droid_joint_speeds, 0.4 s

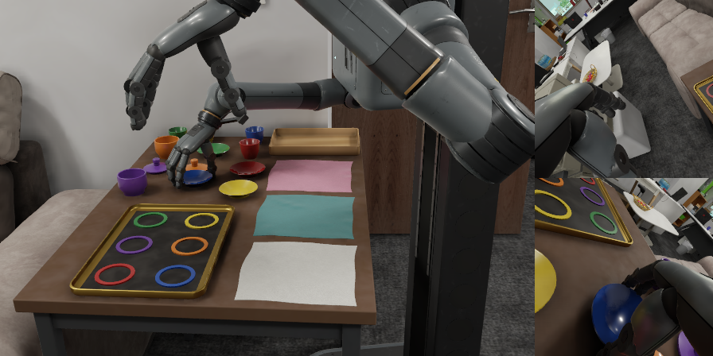R joints -15 32 -9 121 39 -60 -17, 455 -257 19, 4 2 -100, 83 55 5, 86, tips 19 -2 124, 29 103 124, 6 99 125, -17 92 121. L joints -12 66 47 132 78 -96 21, 415 442 389, 0 0 -100, -100 0 0, 96, tips 17 13 122, 29 -106 123, 6 -107 125, -18 -107 121. Torso joints 660. Base. Camera 377 1150 584, -7 -92 -38, -99 9 -4

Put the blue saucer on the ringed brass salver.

[0.00, 0.01, 0.01, 0.04, 0.01, -0.03, 0.02, 0.25, 0.000, 0.000, 0.000, 0.000, 0.000, 0.000, 0.000, 0.000, 0.000, 0.000, 0.000, 0.000, 0.00, 0.00, 0.00, 0.00, 0.00, 0.00, 0.00, 0.00, 0.000, 0.000, 0.000, 0.000, 0.000, 0.000, 0.000, 0.000, 0.000, 0.000, 0.000, 0.000, 0.000, 0.000, 0.000, 0.000]
